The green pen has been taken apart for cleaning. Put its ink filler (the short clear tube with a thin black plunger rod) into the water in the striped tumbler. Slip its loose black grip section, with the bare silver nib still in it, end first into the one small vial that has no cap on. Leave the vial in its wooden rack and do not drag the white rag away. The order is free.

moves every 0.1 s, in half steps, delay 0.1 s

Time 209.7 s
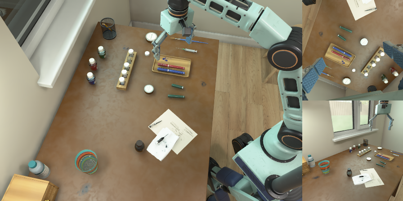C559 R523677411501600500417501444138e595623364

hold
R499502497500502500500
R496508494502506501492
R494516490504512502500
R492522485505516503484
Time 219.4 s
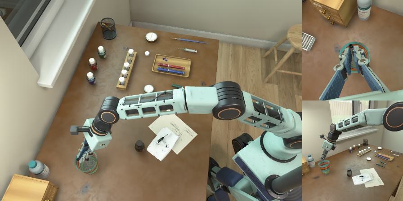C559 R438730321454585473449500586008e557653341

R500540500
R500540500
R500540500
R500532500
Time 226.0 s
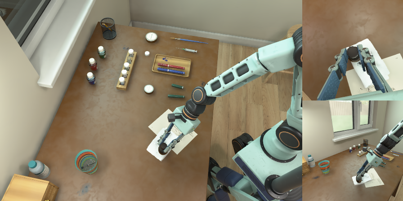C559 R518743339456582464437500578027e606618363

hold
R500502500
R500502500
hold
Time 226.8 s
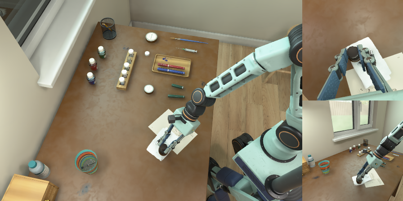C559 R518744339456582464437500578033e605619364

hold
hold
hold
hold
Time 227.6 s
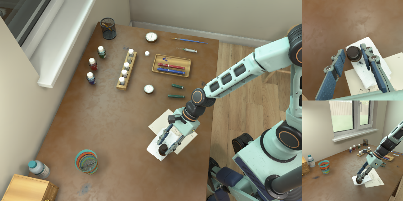C559 R518745339456582464437500577042e605619364

R500498500
R500490500
R500478500500500500497
R499458506499500502500
R496448516497500505481
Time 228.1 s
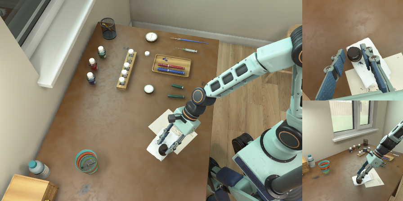C559 R518741339456582464437500577039e608616360

R492476547489500512500
R486516572483498521485e497532599
R488538563480498521500e492550626
R494540539484500519500
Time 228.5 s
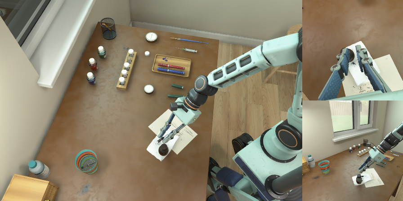C559 R516739350447573457436500577018e609622376

R497530514491500513500
R500520504494500508500
R500508500497500505500
hold
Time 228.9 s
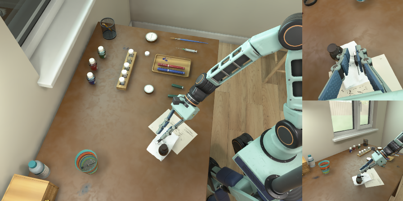C559 R515744353441565451436500577018e609628388

hold
R502502501
hold
R500500500
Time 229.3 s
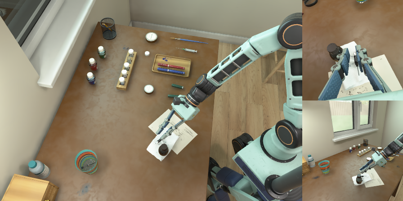C559 R515744353441564451436499577018e610628388

hold
hold
hold
hold
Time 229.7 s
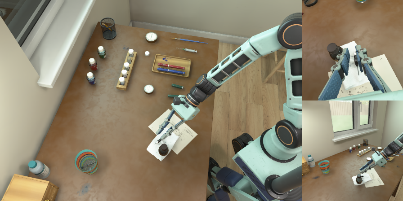C559 R515744353441564451436499577018e610628388

hold
hold
hold
hold
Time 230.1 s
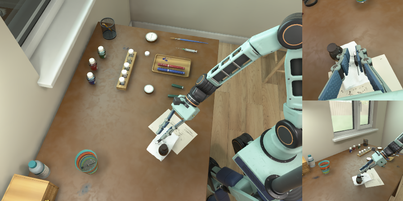C559 R515744353441564452436499577018e610628388

hold
hold
R496508498498502499500
R494518495
R488532492500504500500
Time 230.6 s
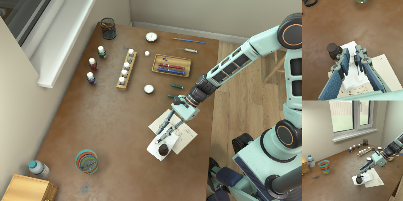C559 R515745353441564451437500578018e608630390

R486540488500504500500
R489540490
R494532495501502498500
R496524498
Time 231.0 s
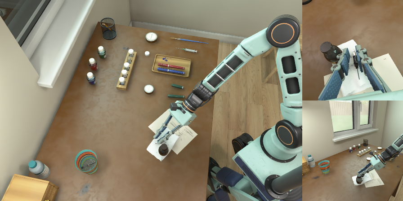C559 R512754351440564453438501579018e605638398

R498516499
hold
hold
R500500500
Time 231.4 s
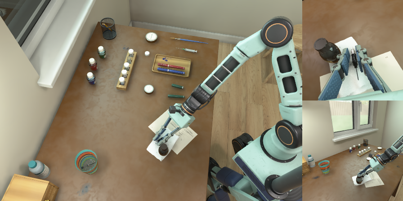C559 R512756350440565453439500579018e604640399

hold
hold
hold
R500498500
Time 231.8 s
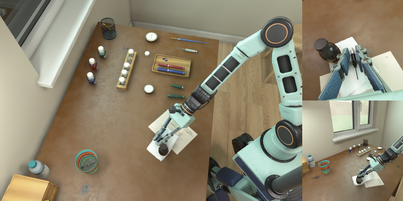C559 R512757350440565453439500579018e604640399

R501498498500500500489
R501498498
hold
hold
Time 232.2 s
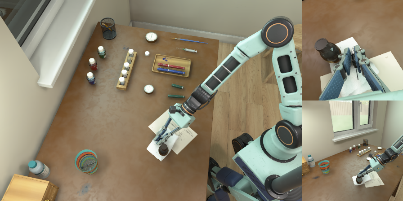C559 R512756350440565453439500579011e604640399

hold
R500500500500500500496
R500500500500500500504
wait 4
R500494500
R499488502
R497486510
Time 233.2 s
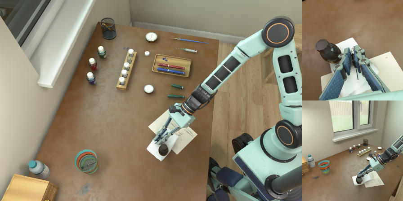C559 R512755350440565453439500579011e605638398

R497488519
R496492525
R495492522
R498484513
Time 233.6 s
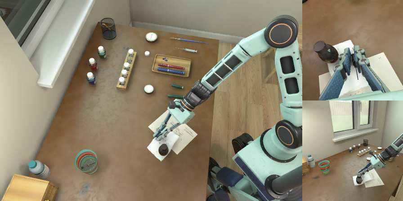C559 R511753355440565453439501579011e605636395

R500478500
R502480496
R500482496
R499490497499500502500
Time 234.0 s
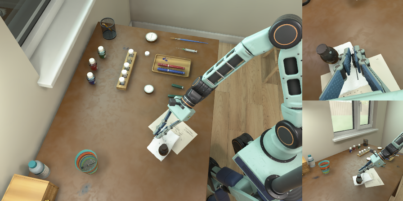C559 R511748355440565453439500579011e606632391

hold
hold
hold
R492500503
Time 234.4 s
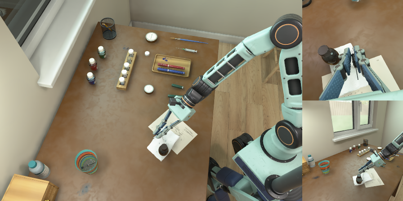C559 R511748355439564453439500579011e606632392

R482500504
R465502507
R450502511
R440506512
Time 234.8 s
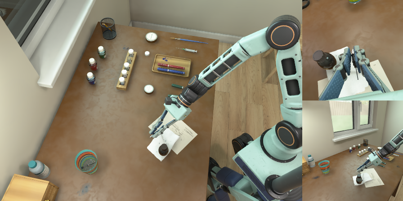C559 R504748356440564453439501579011e602634392

R443510511
R460516509502502501500
R479522505
R492524503
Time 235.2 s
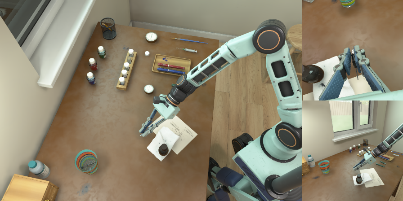C559 R495752358440565453439500579011e595639393

R499522502
R502518501
R500514500
R500508500
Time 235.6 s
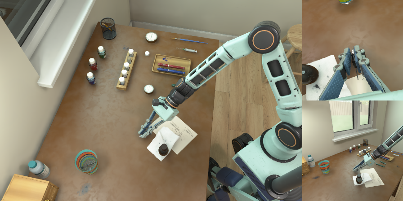C559 R495756358439564454439500579011e594643396

hold
hold
R500500500501498498510
R500500500500498500507
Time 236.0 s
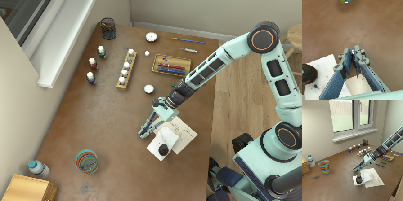C559 R495757358440565453439500579011e593643396

R500500500500500500500
hold
hold
R506500505
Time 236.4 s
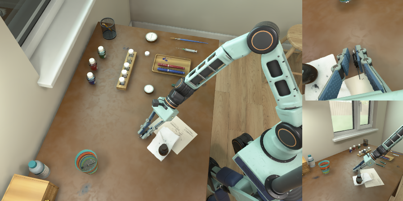C559 R495757358440565453439500579018e593643396

R512500511
R520500514
R523502516
R521502515
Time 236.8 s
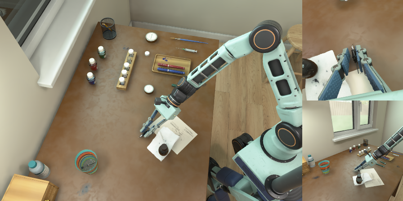C559 R499757361440565454439500579018e596642397

R516500513
hold
hold
hold
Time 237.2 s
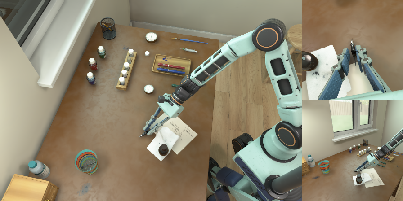C559 R501757363440565453439500579018e597642397

hold
R497500501500500500490
hold
hold
hold
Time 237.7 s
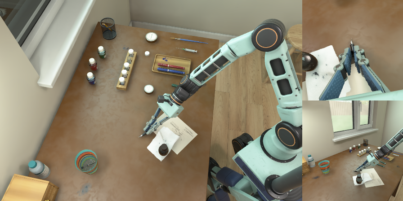C559 R500757363440565453439500579009e597642397

hold
R500500500500500500497
hold
hold
R500490500
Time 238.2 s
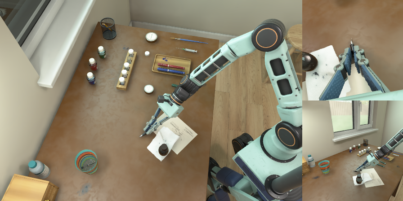C559 R500757363440565453439500579008e597642397

R500478500
R500460500
R500444500
R501436498
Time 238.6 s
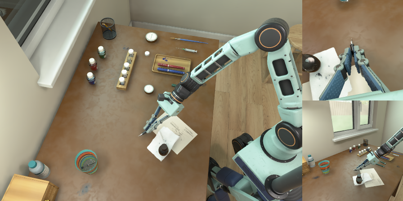C559 R500750363440565454439500579008e599635391

R500430500
R498428504501498498500
R494430513504494497500
R487448529509486491500
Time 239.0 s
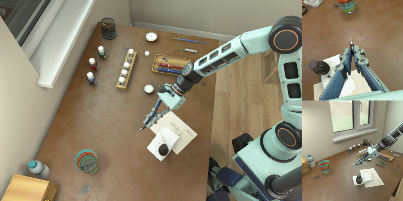C559 R500735363441566454438500578008e603626380

R485468548513480484500
R485482557516476481500
R485492560518474482500
R483494561521474481500
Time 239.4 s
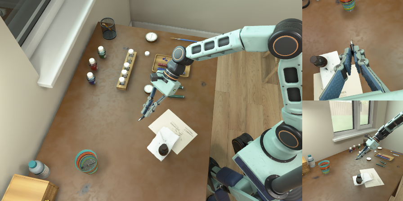C559 R497728374457577453426500568008e595628378

R484496559522476484500
R484494559522476487500
R483496561522476487500
R484496559522476487500
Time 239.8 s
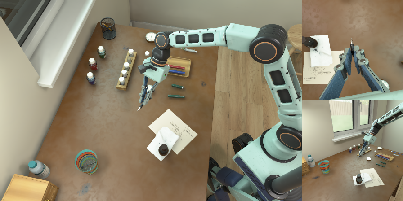C559 R494727388476589460415500552008e585636379

R483494561524474488500
R483494561525474490500
R481494560527476491500
R483494561527476491500
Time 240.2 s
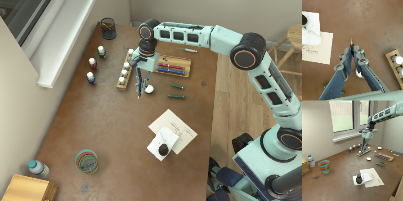C559 R490726402491596474406500535008e574647380

R484494559526474493500
R483496561525476495500
R483494561527476496500
R481494560529474497500
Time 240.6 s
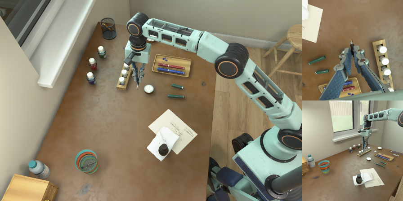C559 R487724415499600493401500516008e565658380

R481494560528474498500
R482494563527474500500
R481494564529476501500
R481490564528476503500
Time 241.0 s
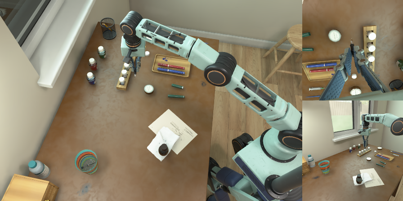C559 R483723429499599513400500497008e560666379

R480492562528474503500
R481492564529474505500
R481490560528476507500
R482490563528476507500
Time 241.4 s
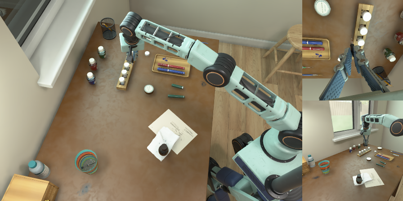C559 R479721443492594533403500477008e562662379

R481494560525476508500
R482502558524476510500
R484514555523478512500
R489536539518484509500
